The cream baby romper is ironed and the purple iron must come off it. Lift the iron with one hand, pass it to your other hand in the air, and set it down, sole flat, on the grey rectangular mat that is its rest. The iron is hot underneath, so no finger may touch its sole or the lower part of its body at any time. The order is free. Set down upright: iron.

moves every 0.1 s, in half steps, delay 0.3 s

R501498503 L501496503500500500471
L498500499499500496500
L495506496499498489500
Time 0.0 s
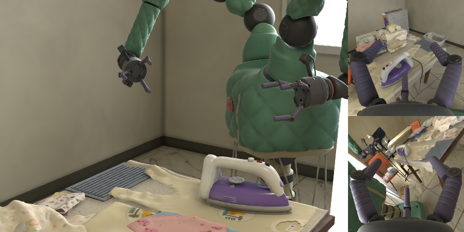C515 R475587710527507404404498473102e501509789 L567580602406507468467465588102e621488614

L489514490498498480500
R502496501 L484522484499498472500
L478528478500496464500
L475532474500496458500
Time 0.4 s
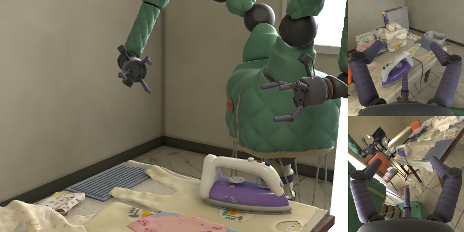C515 R475588710527507404404498473102e501509789 L566581601406511467465467588093e620487615

L474534476500496456500
L475534474499496453500
L475534474499496453500
L476532473499494453500
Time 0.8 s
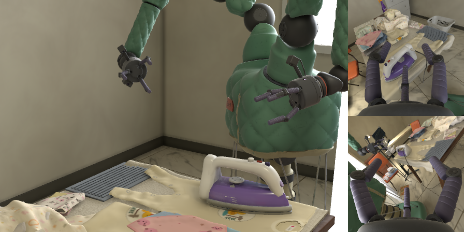C515 R475587710527507404404498473102e501509789 L561586597411531465458476587073e614480619

L475532474499494453500
L477532475499494453500
L477532475499496453500
L478532473499496455500
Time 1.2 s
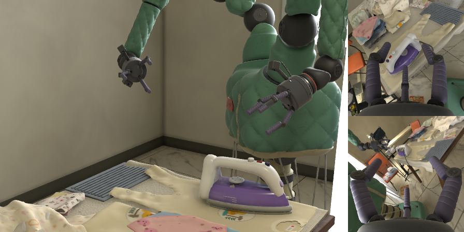C515 R475587710527507404404498473102e501509789 L557592592423553463450489586073e607474624

L479530476500496458500
L480526478500496462500
L484520484500496468500
L487516489500496475500
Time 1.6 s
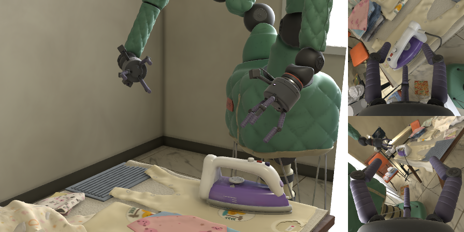C515 R475587710527507404404498473102e501509789 L553598588440570461447503585073e601471628

L492508493500498483500
L497504497
hold
hold
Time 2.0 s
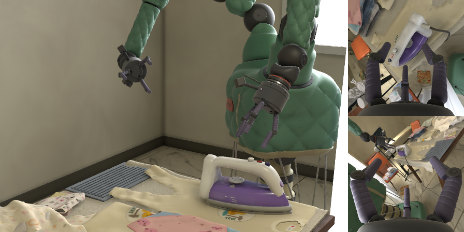C515 R475587710527507404404498473102e501509789 L550602585453578460447511584073e598471630

hold
hold
hold
L503494503
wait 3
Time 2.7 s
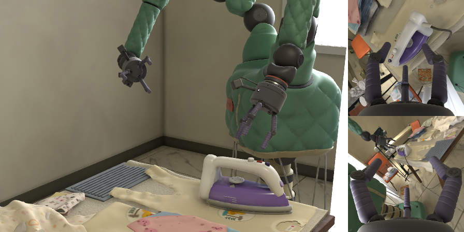C515 R475587710527507404404498473102e501509789 L550602585454579460447512584073e598471630

L503498499
L496510494
L486526485
L475546474
L467560467
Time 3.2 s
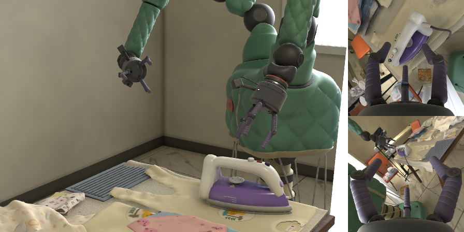C515 R475587710527507404404498473102e501509789 L550602585454579459447512584073e598471630

L465562467500500500500
L466558469
L472546476
L481536483
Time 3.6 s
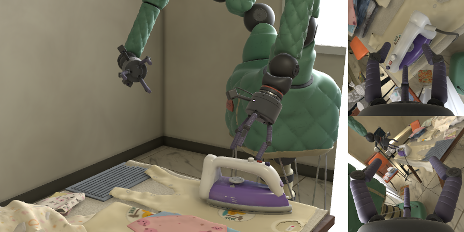C515 R475587710527507404404498473102e501509789 L545611580454579460447512584073e593480622

L489520490
L495508496
L500500500500500500500
hold
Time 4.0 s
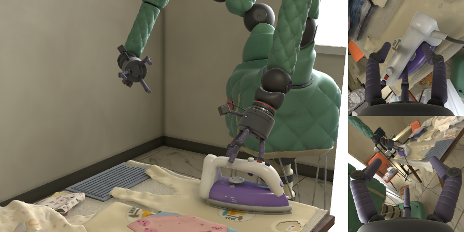C515 R475587710527507404404498473102e501509789 L541618576454579460447512584073e590487617

hold
L502496501
L502496501500500500460
L502496501500500500460
L501496503500500500460
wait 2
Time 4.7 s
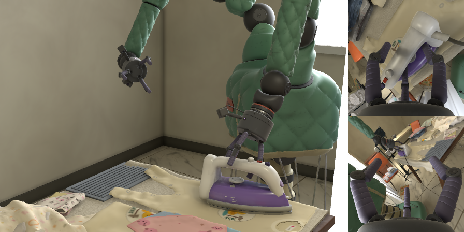C515 R475587710527507404404498473102e501509789 L541619576454580460447512584073e589487616

L502496501500500500460
L502496501500500500460
L502496501500500500490
L502496501500500500490
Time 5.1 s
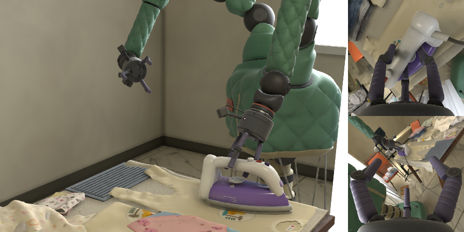C515 R475587710527507404404498473102e501509789 L540619576454579460447512584050e589487616

L502496501500500500490
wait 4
R503496486503498503465 L501474503
R502496471507496505500 L499450502
R504494453513494506500 L494416504498502499500
R502494444514494507500 L488390504496508501500
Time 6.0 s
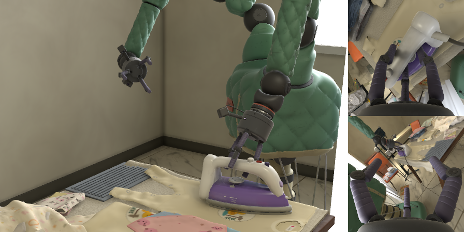C515 R475587710527507404404498473102e501509789 L541619576454580460447511584049e590487616

R503492431518494508500 L474392521497522501500
R503492418521492512500 L456412529497534501500
R504492408523492512500 L441442537497544501500
R504492404525490513500 L434466539497548501500
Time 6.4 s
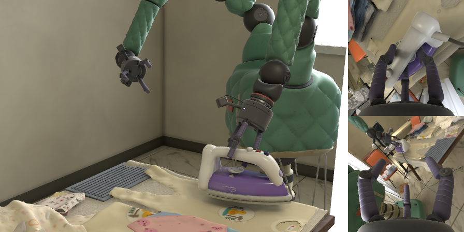C515 R475587701530516406405497469066e501506783 L539605577453580462450511586049e593476624

R502492401525490513500 L431478542497550501500
R502492403525490513500 L431486542499548502500
R504492404525490513500 L432488544499548502500
R502492403525490513500 L433490542499548502500
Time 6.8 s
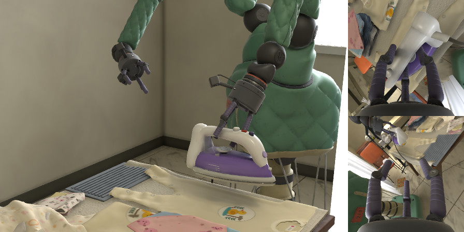C515 R475586685534531411407495463067e502501771 L528599583445580475474511596049e591472624

R504492402525490513500 L434490545497550501500
R502490401525490513500 L434490545497550501500
R504490402525490513500 L434490545497550501500
R504490404525490513500 L434492543499548502500
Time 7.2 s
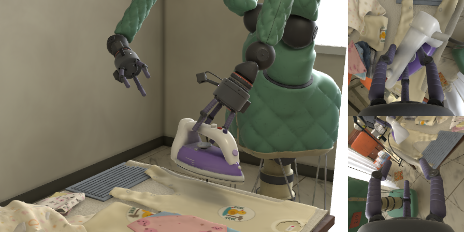C515 R475586671536544418410495457067e504498758 L518599590441580489497511599049e586472619

R502492403525492513500 L436492544500548500500
R502490403525492513500 L436492544500548500500
R502490403525490513500 L436490544498548499500
R504490404525490513500 L436490544497548501500
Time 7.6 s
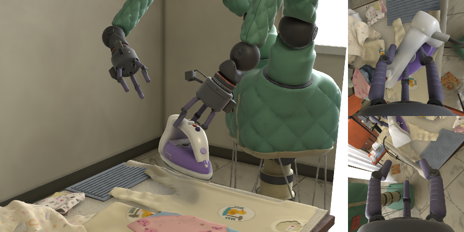C515 R475585654538558428413496451067e506498744 L507599596440580506525512596049e580475616

R504492408523490512500 L436490544499548502500
R504492415521492512500 L439492542499548502500
R503492429518492510500 L445492538499544502500
R503492442516494510500 L450492534497538501500
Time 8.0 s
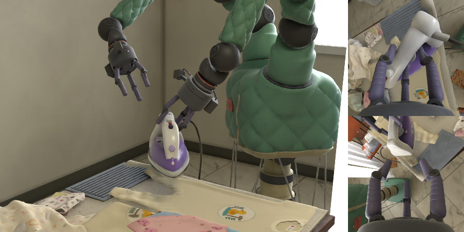C515 R475584638537570439416498446067e509502729 L496599603444580522551512585049e572478615

R503492454512496508500 L460490529499530502500
R504492463511496506500 L471490524499524502500
R504494476 L482490515
hold
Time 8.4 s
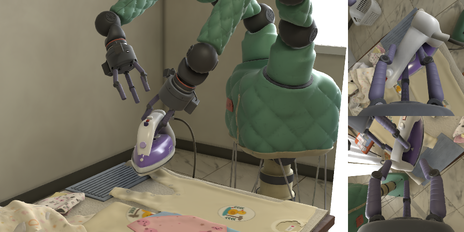C515 R475583625536578449419499442067e511510717 L486599609451580535570512570049e565482614

R503496499
hold
hold
L504492501
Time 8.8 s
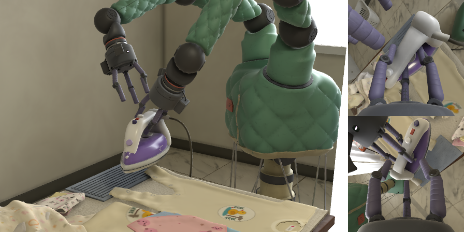C515 R475583621535581453420500441067e512514713 L483599612454580539576512564049e563484614

L504492501
hold
R504492506
R506492506
R506492506
hold
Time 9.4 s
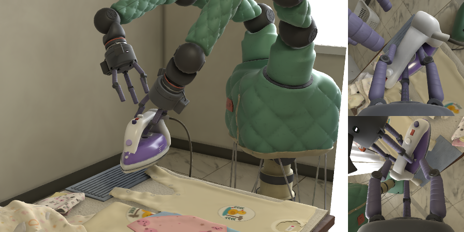C515 R475583621535581453419500441067e512514713 L483599612454580539576512564049e563484614

hold
hold
R506510496499500502500
R510528489497502503500
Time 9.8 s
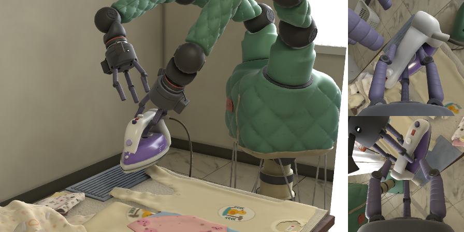C515 R475583621535581453419500441067e512513713 L483599612454580539576512564049e563484614

R519548477
R525558471
R529560466
R528556467
R526546473
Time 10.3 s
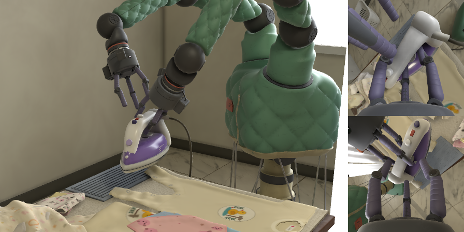C515 R477589618534581452419499441067e513516711 L483599612454580539576512564049e563484614

R520534479
R512520489
R508508496
hold
